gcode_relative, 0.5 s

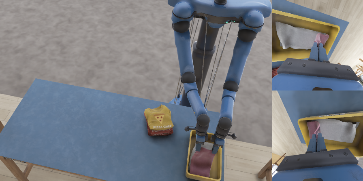R 723 17 159, 35 5 -94, -94 -1 -35, 7. L 720 120 160, 35 -6 -93, 94 3 35, 7. Base. Camera 1591 -233 1691, -63 -12 -77, -20 98 1

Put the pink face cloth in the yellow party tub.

T1 G91 G1 X-22.6 Y2.0 Z-23.6 A0.2 B2.8 C-0.5 S5.2
T2 G91 G1 X-21.4 Y1.7 Z-24.2 A0.1 B2.8 C-0.7 S5.2
